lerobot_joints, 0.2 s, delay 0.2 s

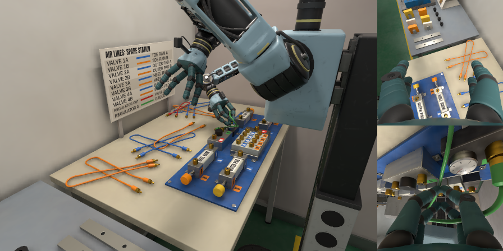R joints 79 52 -104 96 -52 88 -28, 317 -175 97, -69 34 -64, -44 -90 0, 0, tips 18 -5 133, 19 8 134, -19 7 133, -19 -5 133. L joints 142 29 -117 131 -70 102 64, 346 201 314, 22 60 -77, 94 -35 0, 112, tips 19 66 131, 19 -66 131, -19 -66 131, -19 66 131. Torso joints 773. Base. Camera -11 738 495, 47 -79 -40, -86 -50 -2
{"right_j1.pos": 79.0, "right_j2.pos": 51.8, "right_j3.pos": -104.4, "right_j4.pos": 96.0, "right_j5.pos": -52.4, "right_j6.pos": 88.2, "right_j7.pos": -27.7, "right_grip.pos": 0, "right_thumb_x.pos": 18.4, "right_thumb_y.pos": -4.5, "right_thumb_z.pos": 133.1, "right_index_x.pos": 18.6, "right_index_y.pos": 7.6, "right_index_z.pos": 133.6, "right_middle_x.pos": -18.6, "right_middle_y.pos": 7.4, "right_middle_z.pos": 132.9, "right_ring_x.pos": -18.6, "right_ring_y.pos": -5.4, "right_ring_z.pos": 132.7, "left_j1.pos": 142.1, "left_j2.pos": 29.5, "left_j3.pos": -117.2, "left_j4.pos": 131.4, "left_j5.pos": -70.3, "left_j6.pos": 102.1, "left_j7.pos": 64.3, "left_grip.pos": 100, "left_thumb_x.pos": 18.6, "left_thumb_y.pos": 66.1, "left_thumb_z.pos": 131.1, "left_index_x.pos": 18.6, "left_index_y.pos": -66.1, "left_index_z.pos": 131.0, "left_middle_x.pos": -18.6, "left_middle_y.pos": -66.1, "left_middle_z.pos": 131.0, "left_ring_x.pos": -18.6, "left_ring_y.pos": 66.1, "left_ring_z.pos": 131.0, "t1.pos": 772.8, "forward.pos": 0.0, "left.pos": 0.0, "turn_left.pos": 0.0}

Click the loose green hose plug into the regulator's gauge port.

{"right_j1.pos": 79.5, "right_j2.pos": 47.7, "right_j3.pos": -103.2, "right_j4.pos": 89.1, "right_j5.pos": -51.0, "right_j6.pos": 91.3, "right_j7.pos": -29.1, "right_grip.pos": 0, "right_thumb_x.pos": 18.4, "right_thumb_y.pos": 27.9, "right_thumb_z.pos": 108.9, "right_index_x.pos": 18.6, "right_index_y.pos": -38.4, "right_index_z.pos": 93.2, "right_middle_x.pos": -18.6, "right_middle_y.pos": -36.4, "right_middle_z.pos": 94.9, "right_ring_x.pos": -18.6, "right_ring_y.pos": 37.5, "right_ring_z.pos": 93.8, "left_j1.pos": 142.1, "left_j2.pos": 29.5, "left_j3.pos": -117.2, "left_j4.pos": 131.4, "left_j5.pos": -70.4, "left_j6.pos": 102.1, "left_j7.pos": 64.3, "left_grip.pos": 100, "left_thumb_x.pos": 18.6, "left_thumb_y.pos": 66.1, "left_thumb_z.pos": 131.0, "left_index_x.pos": 18.6, "left_index_y.pos": -66.1, "left_index_z.pos": 131.0, "left_middle_x.pos": -18.6, "left_middle_y.pos": -66.1, "left_middle_z.pos": 131.0, "left_ring_x.pos": -18.6, "left_ring_y.pos": 66.1, "left_ring_z.pos": 131.0, "t1.pos": 772.8, "forward.pos": 0.1, "left.pos": 0.1, "turn_left.pos": 0.0}
